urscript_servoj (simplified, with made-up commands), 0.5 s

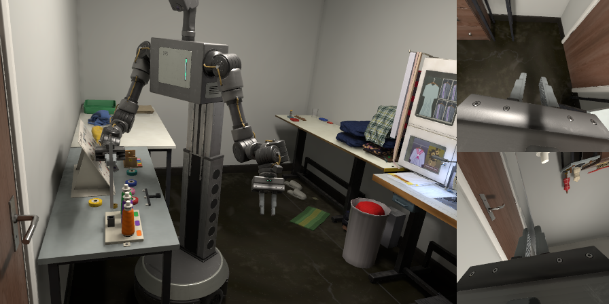R joints 26 -2 -44 71 -16 1 16, 591 166 272, 54 84 -2, -84 54 0, 11. L joints -4 18 68 99 -62 -60 -137, 329 701 185, 49 41 -77, 64 -77 0, 28. Torso joints 925. Base. Camera 1302 1229 750, -76 -57 -31, -62 78 9
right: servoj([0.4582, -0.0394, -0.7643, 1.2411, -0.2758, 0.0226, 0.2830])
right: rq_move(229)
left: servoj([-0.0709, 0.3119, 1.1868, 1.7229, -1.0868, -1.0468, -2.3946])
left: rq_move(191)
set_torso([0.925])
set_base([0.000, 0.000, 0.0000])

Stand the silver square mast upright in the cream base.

right: servoj([0.4779, -0.0841, -0.7684, 1.1094, -0.2440, 0.1184, 0.2453])
right: rq_move(240)
left: servoj([-0.0709, 0.3124, 1.1866, 1.7210, -1.0860, -1.0458, -2.3957])
set_base([0.000, 0.000, -0.0003])
